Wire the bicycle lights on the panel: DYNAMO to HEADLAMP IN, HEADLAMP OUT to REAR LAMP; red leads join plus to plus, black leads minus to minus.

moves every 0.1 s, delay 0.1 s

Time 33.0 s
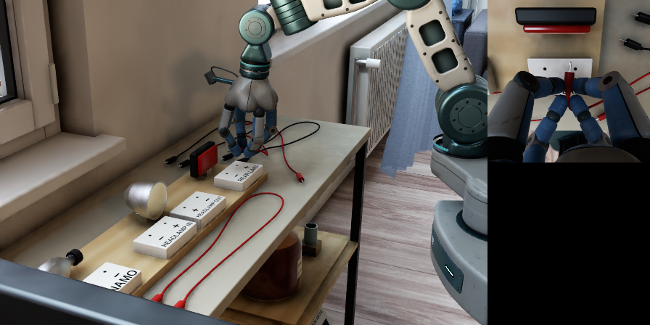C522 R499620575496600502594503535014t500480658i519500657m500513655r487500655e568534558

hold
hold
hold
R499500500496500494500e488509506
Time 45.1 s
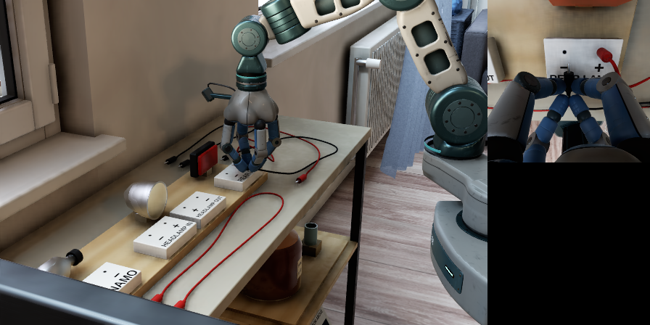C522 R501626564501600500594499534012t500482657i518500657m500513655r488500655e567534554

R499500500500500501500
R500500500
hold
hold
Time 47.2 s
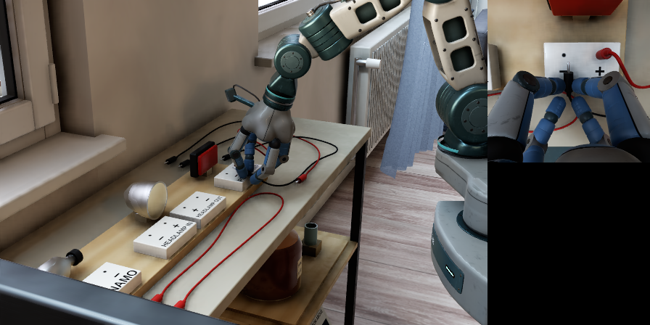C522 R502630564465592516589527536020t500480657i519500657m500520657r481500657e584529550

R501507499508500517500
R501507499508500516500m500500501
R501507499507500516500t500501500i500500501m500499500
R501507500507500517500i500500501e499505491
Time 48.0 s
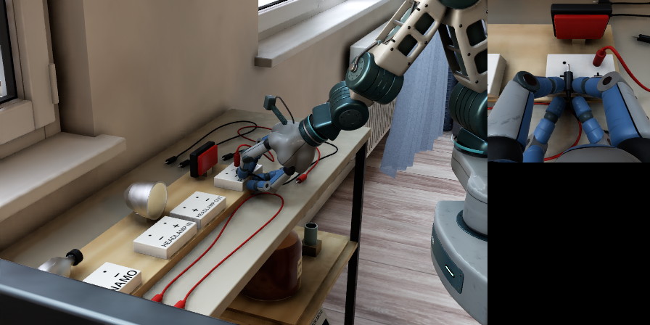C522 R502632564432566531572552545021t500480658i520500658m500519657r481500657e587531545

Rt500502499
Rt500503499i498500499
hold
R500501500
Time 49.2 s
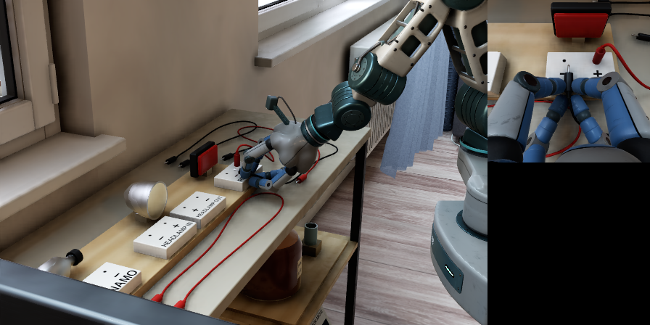C522 R503631564433567531573552545013t500481657i519500657m500513655r487500655e589531544

R499499500
R500496500
R500493500499500499500
R499488501496500493500
R496484502494499486500
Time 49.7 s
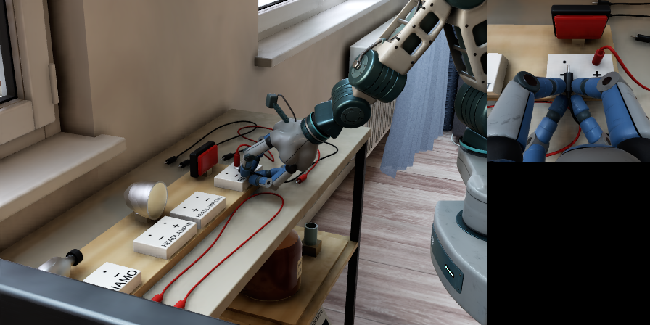C522 R503630564434568531574552544013t500481657i518500657m500513655r487500655e592530546

R494484504493499483500
R493488504492499483500
R492492505492498482500
R491493507492498482500
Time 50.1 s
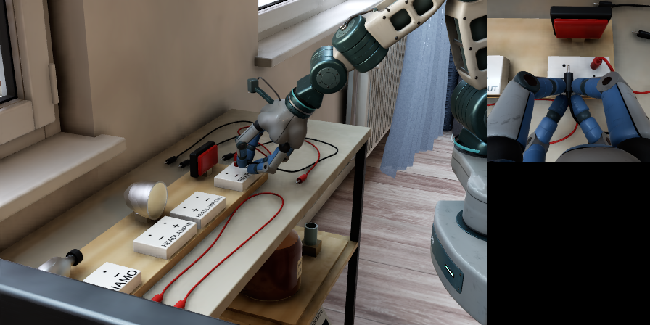C522 R501624565452585522584537540013t500481657i518500657m500513655r487500655e591528550

R490493507492499483500
R490493507493499483500
R491495506493499482500
R492496505493499482500
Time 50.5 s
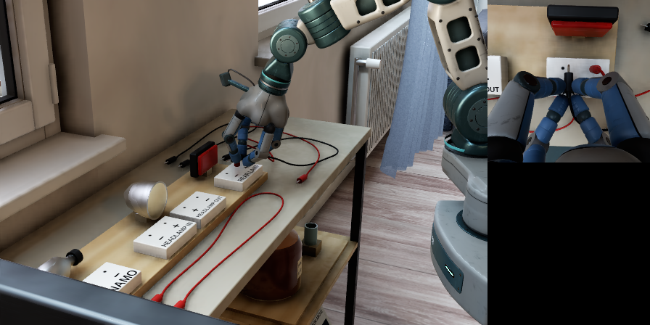C522 R498621568475596511590519539013t500481657i518500657m500513655r487500655e578531553

R494496504493499482500
R495496503493498484500
R497498502496499490500
R499500501499500496500
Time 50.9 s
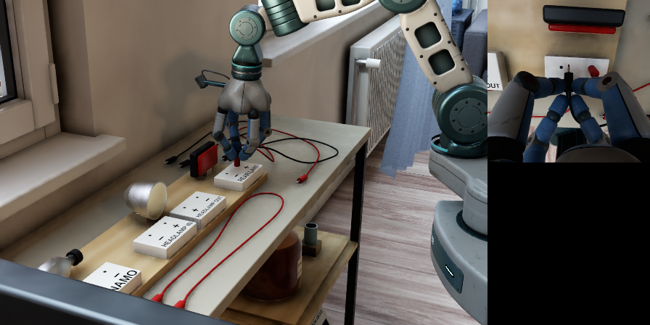C522 R496620569498600500591501540013t500481657i518500657m500513655r487500655e565536556

hold
hold
hold
hold
R499501497497500494500
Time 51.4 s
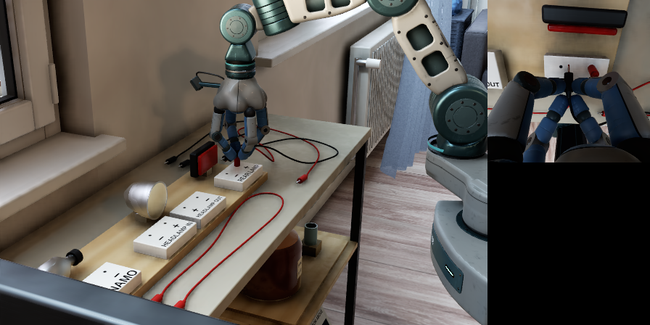C522 R496620569500600500592500540013t500481657i518500657m500513655r487500655e564536556

R498501494495500488500
R496502493495500486500
R498503493495500487500
R499506496497500492500
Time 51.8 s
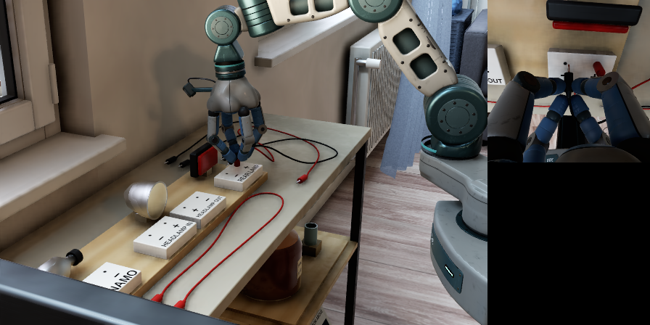C522 R495620566516599494591488541013t500481657i518500657m500513655r487500655e553541557

R500509499
R500508500e498507503
R499506500e499506503
R497503501501500503500
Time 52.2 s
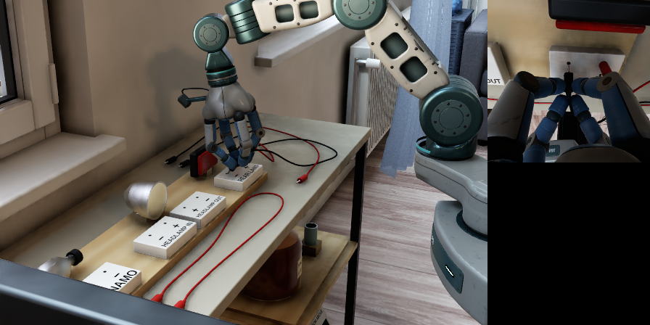C522 R495624566521598492590484541013t500481657i518500657m500513655r487500655e551543558

R495500502502500506500
R494500503502500507500
R493500503502500507500
R493501502503500507500
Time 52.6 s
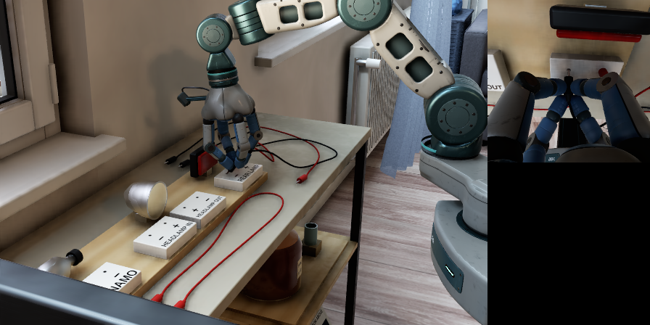C522 R493624567513599495591490540011t500484656i515500656m500514655r486500655e554542558

R493502503503500507500
R493503503503500507500
R494503503503500507500
hold
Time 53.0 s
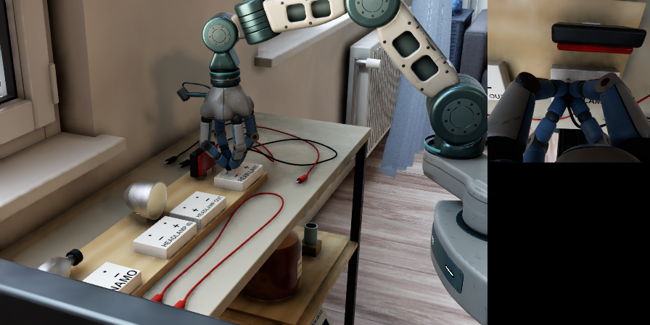C522 R490624568503600499592498540011t500485656i514500655m500514656r484500656e557541557

R498501501
Rt500501500i498500499m500499499r503500499
Rm500498499
Rt500503499i495500498m500496498r506500497
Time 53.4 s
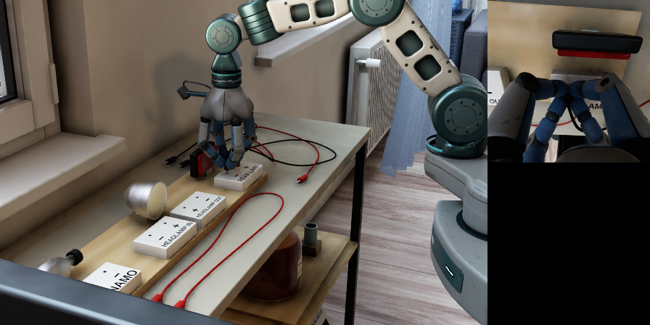C522 R489625568501600500592500540011t500485656i514500655m500514655r484500656e557540557

R499502500t500505498i491500496m500492496r510500495
R499503501t500506497m500491495
R499505501t500506497i490500495m500490495r511500494
R499508501t500507496i488500493m500488494r513500493
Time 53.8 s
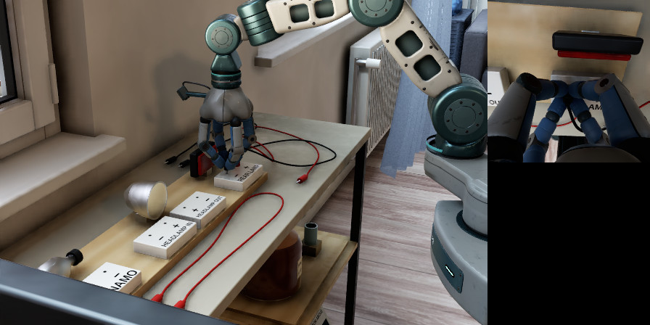C522 R489625569500600500592500540008t500486655i512500655m500513655r485500656e557541557

R500510500t500508496i487500492m500487493r515500492
R500510500t500509496i486500492m500486493r516500492
R500512500
R500513501500500500500
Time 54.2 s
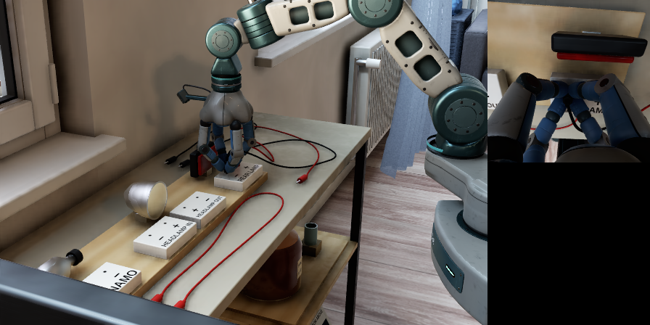C522 R489627569500600500592500540007t500486655i512500655m500513655r486500655e557541557

R500511501
hold
hold
R500504500
R500499500r515500492
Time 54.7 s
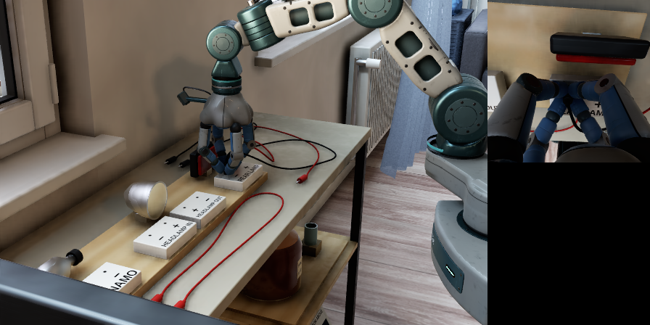C522 R489628569500600500592500540007t500486655i512500655m500513655r486500655e557541557

R500498500t500505497i491500495m500491495r510500494
Rt500498500i501500500m500501500r501500499
R500498500t500494501i508500502m500507502r495500501
Rt500493502i509500503m500508503r494500502
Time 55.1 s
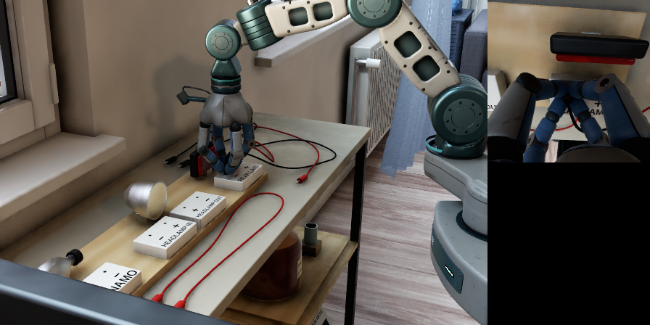C522 R489627569500600500592500540012t500484656i514500655m500515656r484500656e557541557

Ri508500502m500508502r494500502
Rt500498501i503500501m500504501r497500501
Rm500501500
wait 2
R501495500t500497500i503500500m500503500r497500500
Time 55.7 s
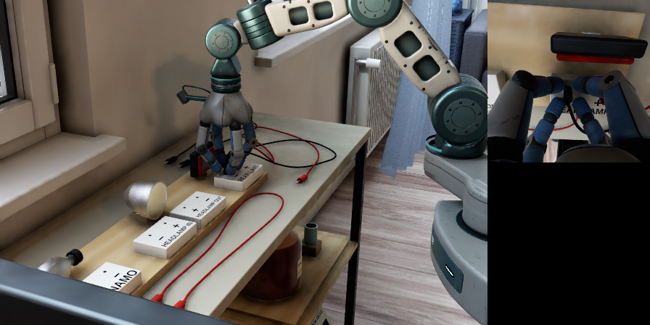C522 R489627569500600500592500540023t500479657i521500657m500521657r479500658e557541557

R501489500
R501481499
R502476498m500502500
R504473498
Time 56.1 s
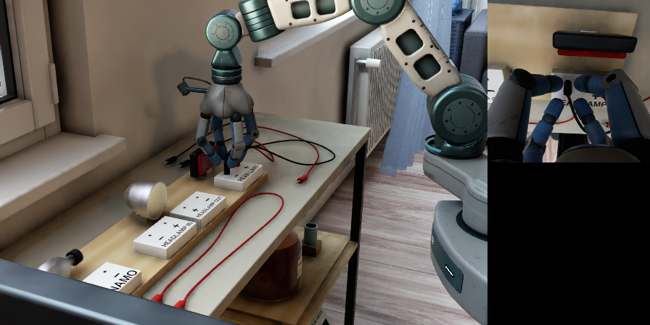C522 R489620568500600500592500540029t500476657i524500657m500524658r476500658e559539556

R505473500500499500500
R504475510500494500500
R502477523500488499500e501504509
R502483539500478499500
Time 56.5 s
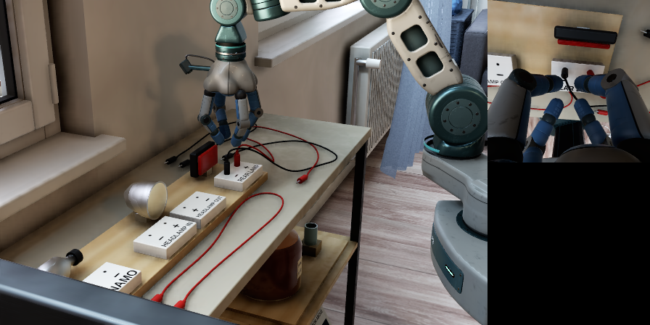C522 R491609573500600500588500548030t500476658i524500657m500525657r476500658e561537557

R503490552500470500500
R503497559500464500500
R504503561500460500500
R503510559500458500500
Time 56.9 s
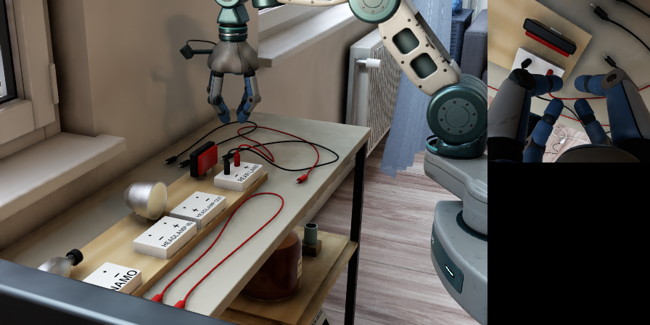C522 R492607596500600500553500585030t500476658i524500657m500525657r476500658e559542568

R503515557501460500500
R503522549501466500500
R502526538501472500500
R501529525500480500500e495519515
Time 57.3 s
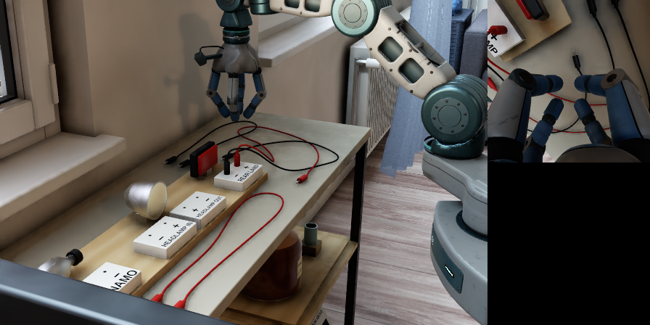C522 R494615617500600500505500600030t500476658i524500657m500525657r476500658e554551578

R500527513500486500500e498515510
R500517506501493501500e501508504
R500506501e500502501
Re500498499
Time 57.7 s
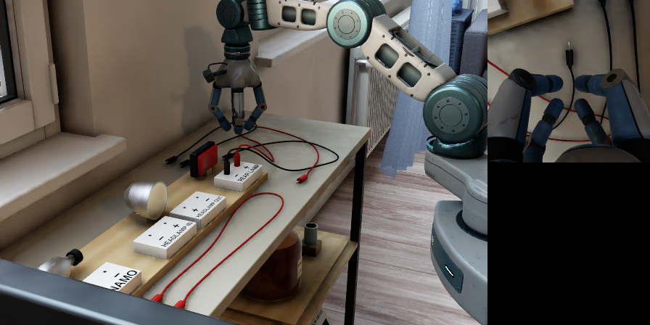C522 R494623621500600500492500600030t500476658i524500657m500525657r476500658e554556581

hold
R499500500500500500500
hold
hold
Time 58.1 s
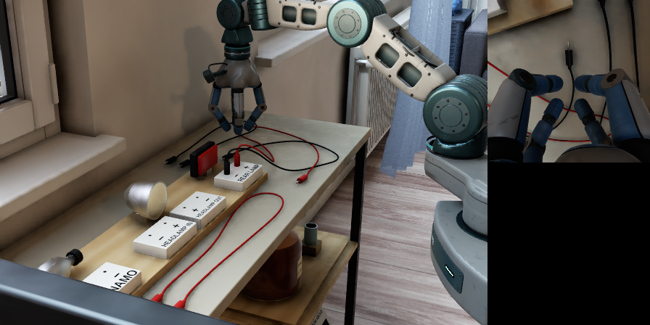C522 R494623621500600500492500600030t500476658i524500657m500525657r476500658e554555581

R496514496500497500500
R493528492500495500500
R493531493500496500500
R496525497
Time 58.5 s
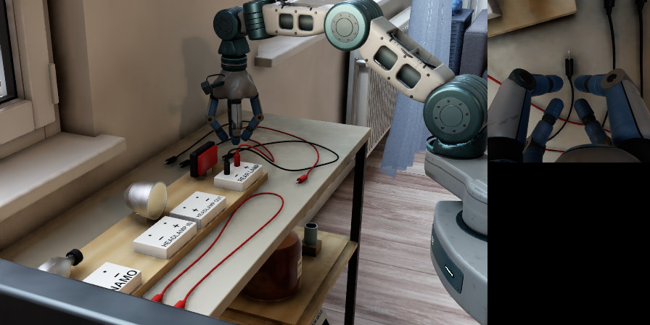C522 R492632619500600500487500599030t500476658i524500657m500525657r476500658e552558580

R498518499
R499513499
R500509499
R500507500
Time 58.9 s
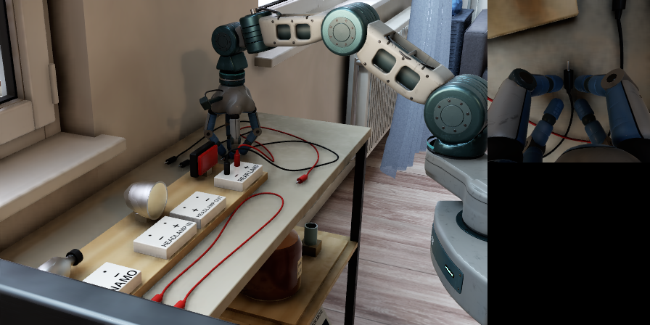C522 R491638618500600500487500599030t500476658i524500657m500525657r476500658e551559581

R500504500
hold
Rt500505500i495500500m500495500r505500500
hold
Rt500505500
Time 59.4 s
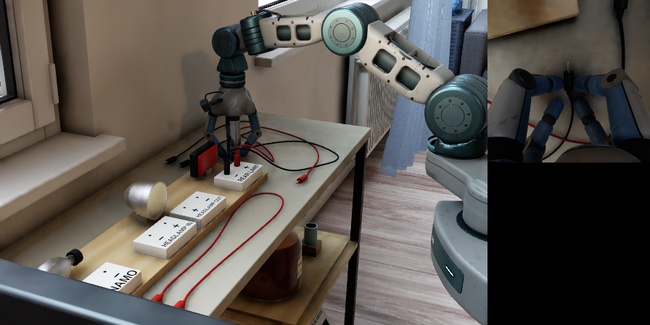C522 R491638618500600500487500599026t500478657i522500657m500523657r478500657e551559581

Rt500504500i495500500m500495500r505500500
Rt500502499i496500499m500497499r503500499
R501504501t500505498i492500497m500493497r507500497
Rt500506498m500493497r506500497
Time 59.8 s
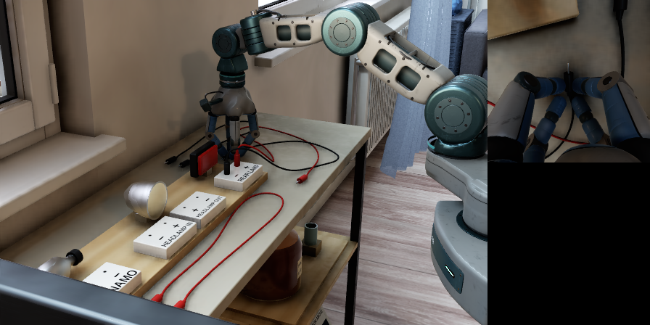C522 R491638618499600500487500599018t500481657i519500658m500518657r483500657e551559581

Ri492500497
hold
hold
R501498501
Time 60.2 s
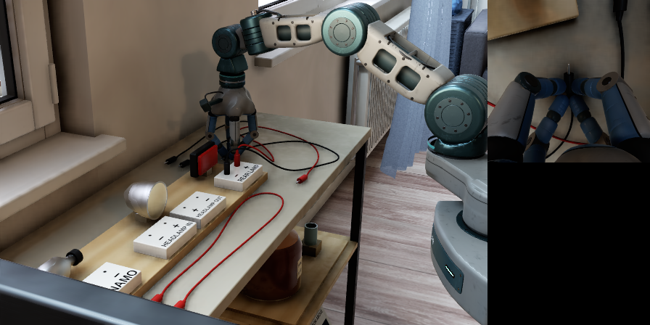C522 R491638618499600500487500599012t500482657i518500657m500513655r488500655e551559581

R501492501
R500483500e502498499
R500477499
R504473498500502500500
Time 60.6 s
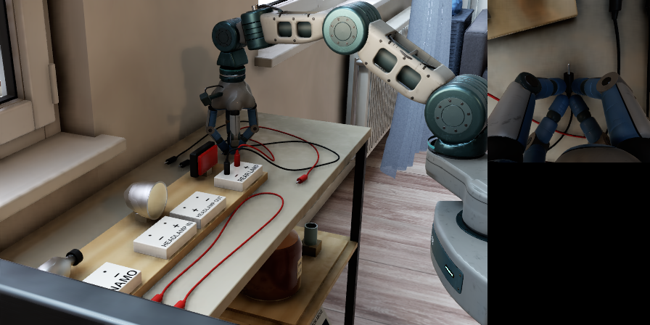C522 R491632618500600500487500599012t500482658i518500658m500513655r488500655e552558580

R508469495500506500500
R517464487500510500500
R526464479500513499500
R533467471500516499500
